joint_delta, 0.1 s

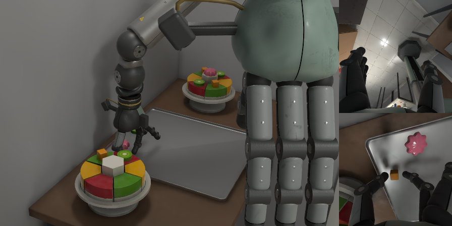R joints 78 41 -124 67 -48 7 -112, 558 -386 30, 0 0 -100, -60 -80 0, 31, tips 0 -25 145, 23 102 129, 0 24 147, -23 102 129. L joints -10 137 23 116 -71 43 -132, 430 358 515, 0 0 -100, 0 -100 0, 126, tips 0 76 145, 23 -74 147, 0 -74 147, -23 -74 147. Torso joints 863. Base. Camera 542 699 741, -7 -88 -47, -100 6 4

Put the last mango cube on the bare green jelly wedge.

R499499500498501500500490t500506500i500500500m500496500r500500500 B500500500
